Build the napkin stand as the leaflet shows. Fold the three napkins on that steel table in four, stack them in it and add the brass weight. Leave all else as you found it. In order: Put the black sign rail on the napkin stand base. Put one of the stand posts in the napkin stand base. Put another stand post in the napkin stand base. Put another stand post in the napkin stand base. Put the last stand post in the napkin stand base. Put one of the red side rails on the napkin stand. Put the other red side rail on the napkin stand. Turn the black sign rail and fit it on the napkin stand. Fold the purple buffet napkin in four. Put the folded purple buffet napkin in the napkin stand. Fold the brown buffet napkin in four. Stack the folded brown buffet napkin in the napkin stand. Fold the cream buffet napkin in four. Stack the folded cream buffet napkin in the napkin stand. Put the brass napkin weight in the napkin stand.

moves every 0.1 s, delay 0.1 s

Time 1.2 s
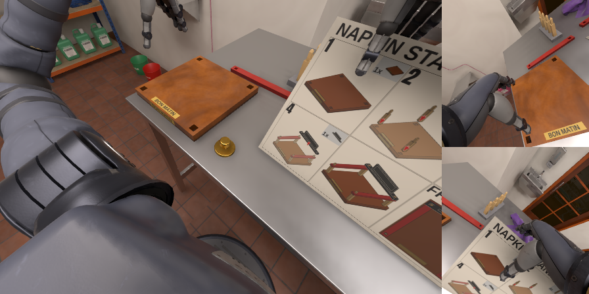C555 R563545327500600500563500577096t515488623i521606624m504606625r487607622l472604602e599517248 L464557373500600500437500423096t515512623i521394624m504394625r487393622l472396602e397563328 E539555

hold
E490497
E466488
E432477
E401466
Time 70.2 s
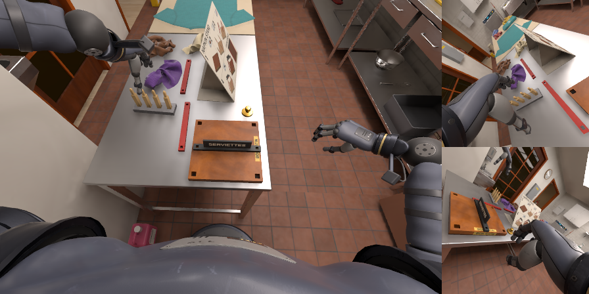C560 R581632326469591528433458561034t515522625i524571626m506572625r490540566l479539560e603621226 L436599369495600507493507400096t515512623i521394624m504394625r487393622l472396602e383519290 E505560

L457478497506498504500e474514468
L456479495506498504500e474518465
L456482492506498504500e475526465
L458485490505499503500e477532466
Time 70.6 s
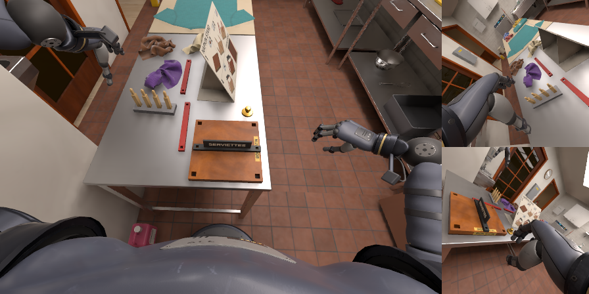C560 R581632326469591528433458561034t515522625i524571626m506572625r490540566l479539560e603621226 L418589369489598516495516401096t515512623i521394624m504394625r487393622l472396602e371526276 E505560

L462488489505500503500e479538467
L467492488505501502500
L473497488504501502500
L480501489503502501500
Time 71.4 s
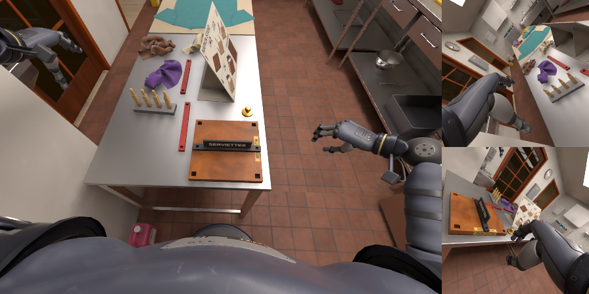C560 R581632326469591528433458561034t515522625i524571626m506572625r490540566l479539560e603621226 L394585361486594530490529405096t515512623i521394624m504394625r487393622l472396602e361567255 E505560

L506541502492495494500e519552514
L516541504490495494500e523548520
L526537507490497494500e526542525
L534530509491500495500e528536528
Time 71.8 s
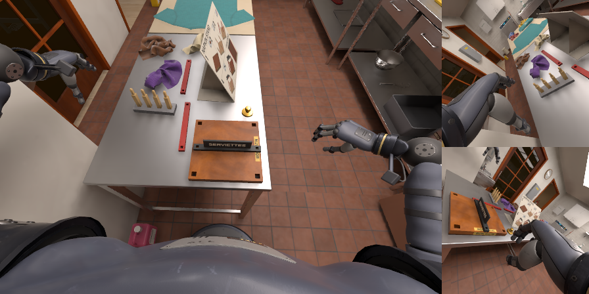C560 R581632326469591528433458561034t515522625i524571626m506572625r490540566l479539560e603621226 L397601361493598519498519402096t515512623i521394624m504394625r487393622l472396602e369590260 E505560

L538523509492502496500e529530529
L540517509494503498500e529524528
L540512508495504499500e527519527
L538507507495504499500e525514525
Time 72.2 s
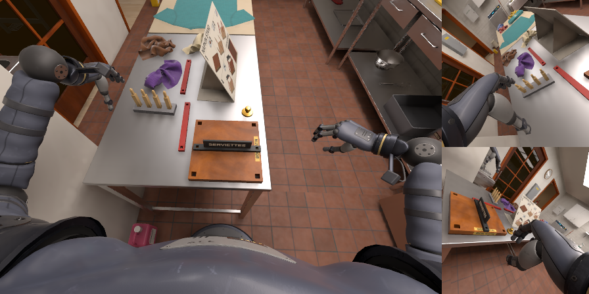C560 R581632326469591528433458561034t515522625i524571626m506572625r490540566l479539560e603621226 L413612364499600507496507400096t515512623i521394624m504394625r487393622l472396602e382603273 E505560

L533503506496504499500e522509522
L528501504497503500500e519506517
L521500503498503500500e515505513
L515499502
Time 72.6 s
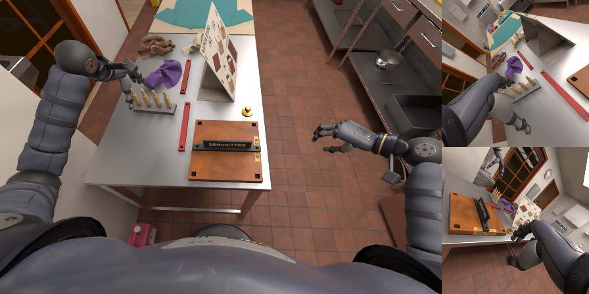C560 R581632326469591528433458561034t515522625i524571626m506572625r490540566l479539560e603620226 L427614367500600502491502400096t515512623i521394624m504394625r487393622l472396602e391607282 E505560

L508500501
hold
hold
hold
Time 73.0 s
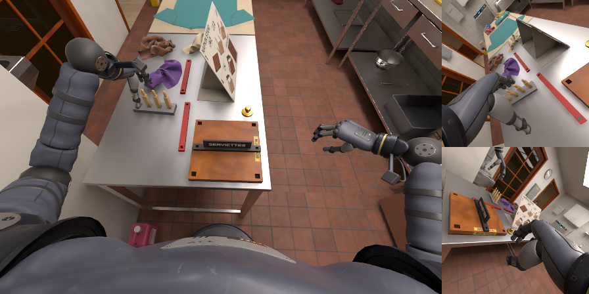C560 R581632326469591528433458561034t515522625i524571626m506572625r490540566l479539560e603621226 L432614367500600500489500401096t515512623i521394624m504394625r487393622l472396602e394608285 E505560

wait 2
L499499499
hold
L500500499
hold
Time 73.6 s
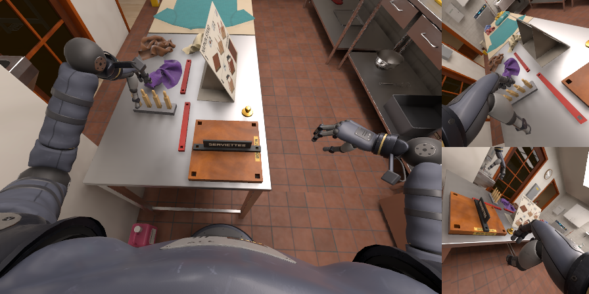C560 R581632326469591528433458561034t515522625i524571626m506572625r490540566l479539560e603621226 L432614367500600500489500401096t515512623i521394624m504394625r487393622l472396602e394608285 E505560

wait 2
Lr500504501
Li501500500m501500500r500524499l501512505
Li502500500m502500500r501558481l504543504
Li502500500r502559455l507562480
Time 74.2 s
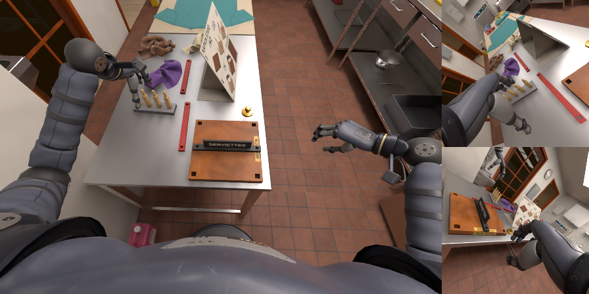C560 R581632326469591528433458561034t515522625i524571626m506572625r490540566l479539560e603621226 L432614367500600500489500401096t515512623i522394624m505394625r487410622l473404606e394608285 E505560

Lr503537450l506549456
Lr502511468l503522458
Lr501501489l501502478
Ll500499492
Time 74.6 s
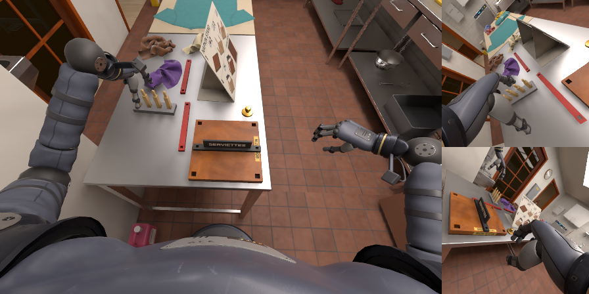C560 R581632326469591528433458561034t515522625i524571626m506572625r490540566l479539560e603621226 L432614367500600500489500401096t515512623i523394624m506394625r490460572l479462568e394608284 E505560

L498501502t500495501i500509501m500506500r500499496l500499496
L492504508t500488501i500515501m500512500
L485508516t500488501i501514500m500512500
L478513526t500487500i501511500m500512500
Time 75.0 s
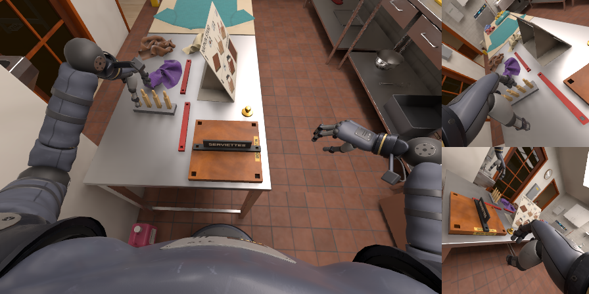C560 R581632326469591529433458561034t515522625i524571626m506572625r490540566l479539560e603621226 L430615369500600500489500401084t515504624i523407626m506402625r490460567l479461560e394608285 E505560

L472516532t500488500i500512500m500512500
L471517534t500488500i500506500m500512500
L471517534t500494500i500505500m500505500
L471518533t500496500m500505500
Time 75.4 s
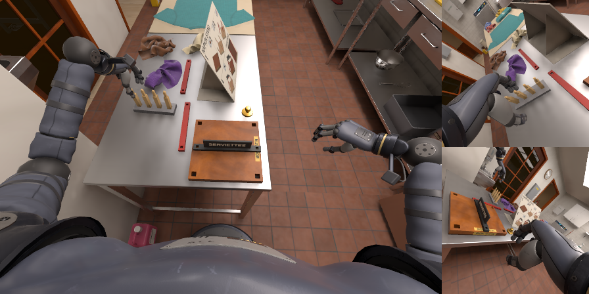C560 R581632326469591528433458561034t515522625i524571626m506572625r490540566l479539560e603621226 L418622383500600500489500401057t515489624i524418625m506417625r490460567l479461560e395606288 E505560

L470517533500500501500t500497500i500503500m500502500r500500499
L471517534t500501500i500501500m500501500
L473516532t500496500i500502500m500502500
L478513525t500499500i500499500m501501500
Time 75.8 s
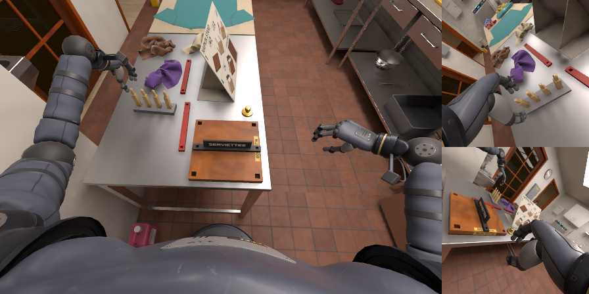C560 R581632326469591529433458561034t515522625i524571626m506572625r490540566l479539560e603621226 L406630398500600499489499401052t515487624i524421625m506419625r490460566l479461560e398601296 E505560

L485509517
L493504508i500499500
hold
hold
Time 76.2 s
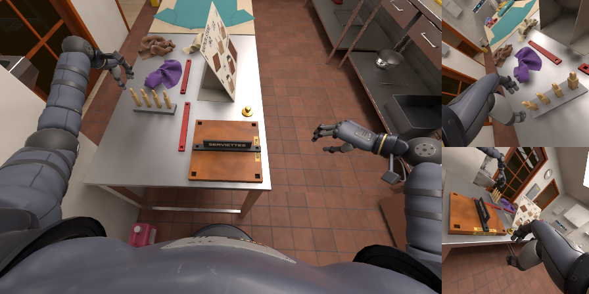C560 R581632326469591528433458561034t515522625i524571626m506572625r490540566l479539560e603621226 L400633404500600499489499401050t515486624i524420625m507420625r490460566l479461560e401596302 E505560

L500500500
hold
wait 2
L500505500500501500500t500498500i500502500m500502500
L500511501t500495500i500505500m500505500
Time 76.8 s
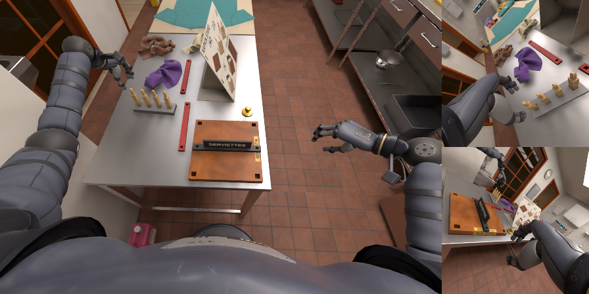C560 R581632326469591528433458561034t515522625i524571626m506572625r490540566l479539560e603621226 L400633404500600500489499401050t515486624i524420625m507420625r490460566l479461560e401597302 E505560

L500518501i500505500
L500522502501500499500t500496500i500505500m500505500
L500523501t500497500i500502500m500502500
L500520500t500489498i499505499m499505498r500500498l500500498
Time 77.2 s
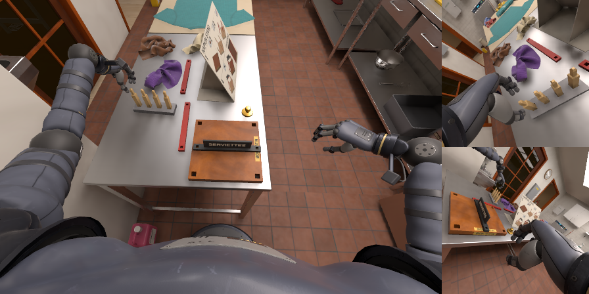C560 R581632326469591528433458561034t515522625i524571626m506572625r490540566l479539560e603621226 L400640404500600500488500401041t515481624i524425625m507426625r490460566l479461560e403598302 E505560

L500518500t500498500i500502500m500502500r499500500l500500499
L500518500t500493498i500505499m500504499r500500499l500500499
L500518500t500504501i500499501m500498501r500500501l500500501
L500517500
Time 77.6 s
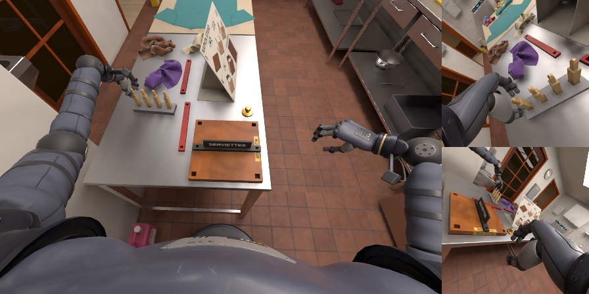C560 R581632326469591528433458561034t515522625i524571626m506572625r490540566l479539560e603621226 L400648405501600500488500401031t515475624i524429625m506429625r490460565l478461559e405600302 E505560

L500513500
L500509500i500499500
L500505500
hold
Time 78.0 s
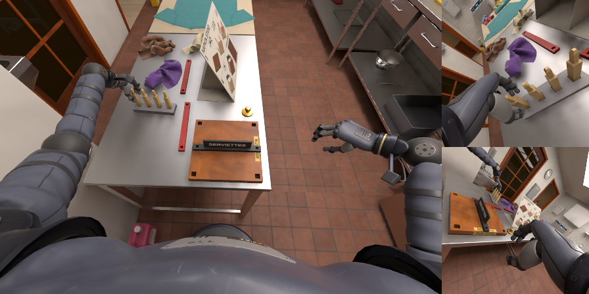C560 R581632326469591528433458561034t515522625i524571626m506572625r490540566l479539560e603621226 L400654405500600500488500401036t515478624i523428626m506427625r490460566l478461559e406600303 E505560

hold
hold
Lt500494500i500506500m500505500
hold
Li500506500m500505500
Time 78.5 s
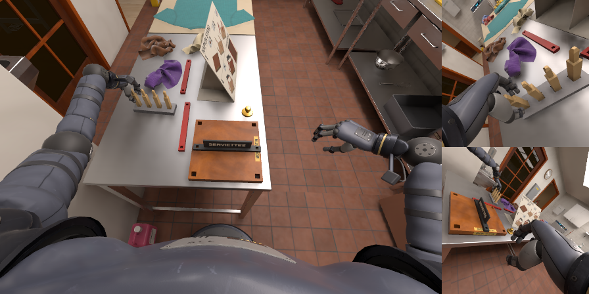C560 R581632326469591528433458561034t515522625i524571626m506572625r490540566l479539560e603621226 L400655405500600500488500401031t515476625i523430626m506430625r490460566l478461559e407600303 E505560

Lt500495500i500506500m500505500
Lt500496500i500506500m500505500
Lt500496500i500506500m500505500
Lt500496500i500506500m500505500
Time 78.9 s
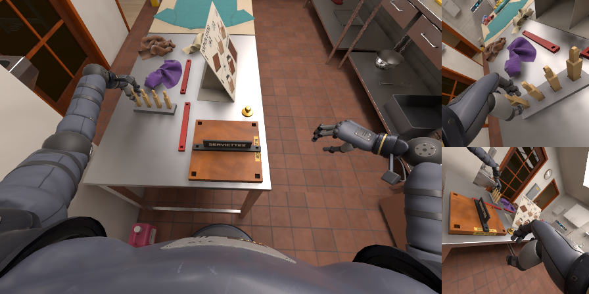C560 R581632326469591528433458561034t515522625i524571626m506572625r490540566l479539560e603621226 L400655405500600500488500401018t516470625i523438626m506436625r490460566l478461559e407600303 E505560

Lt499495500i500507500m500505500
Lt499500500i500501500m500505500
Lt500494498i499504498m500502499
Lt501488496i499504497m500504497r500500497l501500498
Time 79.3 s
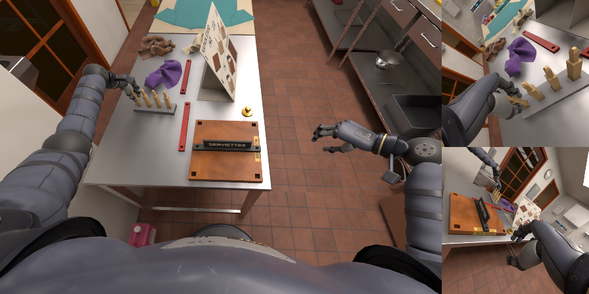C560 R581632326469591528433458561034t515522625i524571626m506572625r490540566l479539560e603621226 L400655405500600500488500401014t515470625i524442626m506440626r490460566l478461559e406600303 E505560

Lt502483494i499507497m500505496
Lt501486496i499504499m500507497r500500497l501499497
Lm499509496r500500497
Lr500500497l501500498
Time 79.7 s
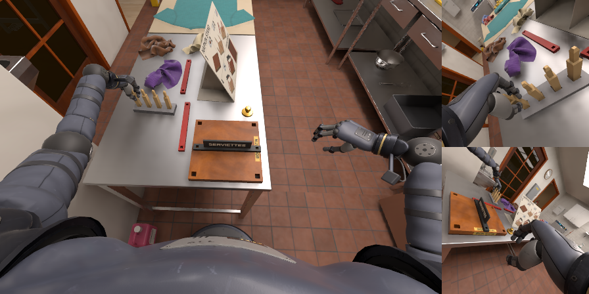C560 R581632326469591528433458561034t515522625i524571626m506572625r490540566l479539560e603621226 L400655405500600500488500401008t516465624i523445625m507438625r490460563l479460557e407600303 E505560

Lm499510496r500500497l500500498
Lt501489496i500503499r500500497l500500498
hold
Lr500499497l500499498
L500498500
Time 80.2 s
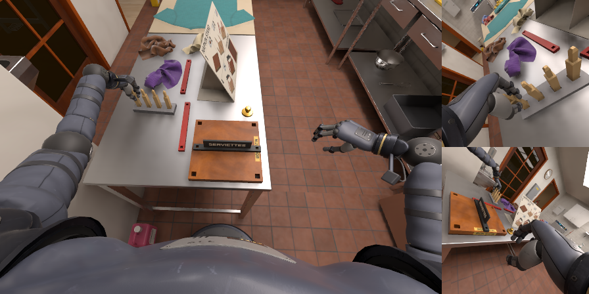C560 R581632326469591528433458561034t515522625i524571626m506572625r490540566l479539560e603621226 L400655405500600500488500401008t515465624i523446625m506438625r490460559l479460554e407600303 E505560

L500496500
L500492500i500501500r499499499l500499498
L500489500
L500487500500500501500
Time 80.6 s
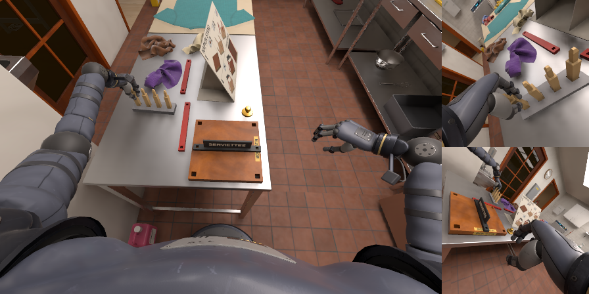C560 R581632326469591528433458561034t515522625i524571626m506572625r490540566l479539560e603621226 L400653405501600500488500401008t515465624i524446625m506438625r490459557l478459552e406600302 E505560

L500486499r500498499
L500484499
L500482500
L500483500
